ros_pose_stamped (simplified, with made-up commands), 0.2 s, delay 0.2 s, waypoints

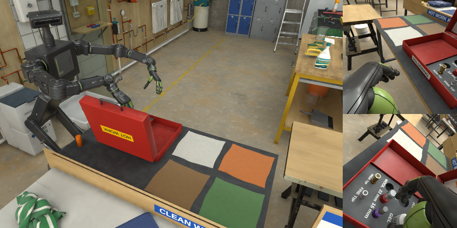R 579 -94 138, 0 1 -100, 99 -15 0, 46, tips 15 16 124, 24 77 125, 7 77 125, -10 40 66, -22 39 59. L 642 189 149, -19 -58 -79, -96 29 2, 96, tips 15 12 123, 21 -106 124, 4 -106 125, -13 -107 122, -28 -104 102. Base. Camera 1242 -1271 996, -24 79 -56, 95 30 1
right_pose: {position: {x: 0.5791, y: -0.0940, z: 0.1381}, orientation: {x: -0.760, y: -0.650, z: -0.005, w: 0.002}}
right_gripper: {position: 0.0460}
right_thumb: {thumb_x: 0.0149, thumb_y: 0.0161, thumb_z: 0.1244}
right_index: {index_x: 0.0236, index_y: 0.0772, index_z: 0.1255}
right_middle: {middle_x: 0.0065, middle_y: 0.0771, middle_z: 0.1253}
right_ring: {ring_x: -0.0099, ring_y: 0.0404, ring_z: 0.0656}
right_little: {little_x: -0.0217, little_y: 0.0394, little_z: 0.0591}
left_pose: {position: {x: 0.6418, y: 0.1890, z: 0.1494}, orientation: {x: 0.566, y: -0.759, z: 0.186, w: 0.264}}
left_gripper: {position: 0.0960}
left_thumb: {thumb_x: 0.0150, thumb_y: 0.0120, thumb_z: 0.1231}
left_index: {index_x: 0.0211, index_y: -0.1057, index_z: 0.1242}
left_middle: {middle_x: 0.0040, middle_y: -0.1062, middle_z: 0.1253}
left_ring: {ring_x: -0.0125, ring_y: -0.1069, ring_z: 0.1215}
left_little: {little_x: -0.0281, little_y: -0.1044, little_z: 0.1022}
base: {forward: 0.0000, left: 0.0000, turn_left: 0.000}

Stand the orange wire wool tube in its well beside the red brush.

right_pose: {position: {x: 0.5116, y: -0.1464, z: 0.1381}, orientation: {x: -0.775, y: -0.632, z: -0.004, w: 0.002}}
right_gripper: {position: 0.0464}
right_thumb: {thumb_x: 0.0151, thumb_y: 0.0158, thumb_z: 0.1243}
right_index: {index_x: 0.0236, index_y: 0.0777, index_z: 0.1254}
right_middle: {middle_x: 0.0068, middle_y: 0.0773, middle_z: 0.1252}
right_ring: {ring_x: -0.0099, ring_y: 0.0404, ring_z: 0.0658}
right_little: {little_x: -0.0215, little_y: 0.0394, little_z: 0.0588}
left_pose: {position: {x: 0.6415, y: 0.1882, z: 0.1491}, orientation: {x: 0.566, y: -0.758, z: 0.186, w: 0.264}}
base: {forward: -0.0001, left: -0.0001, turn_left: 0.000}
